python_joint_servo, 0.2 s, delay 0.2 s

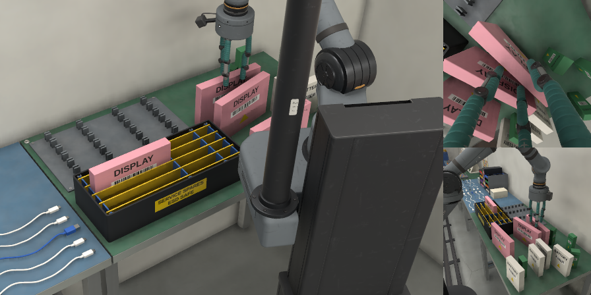R joints 17 -38 45 91 -14 51 72, 596 109 134, 0 0 -100, 89 45 0, 52. Torso joints 826. Base. Camera -936 491 1187, 75 -18 -64, -19 -98 6
arm.servo_j([0.290, -0.669, 0.794, 1.584, -0.236, 0.894, 1.250])
arm.gripper.move(0.052)
torso.move(0.826)
base.move(0.000, 0.000, 0.000)

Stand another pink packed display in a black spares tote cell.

arm.servo_j([0.293, -0.673, 0.820, 1.590, -0.225, 0.853, 1.263])
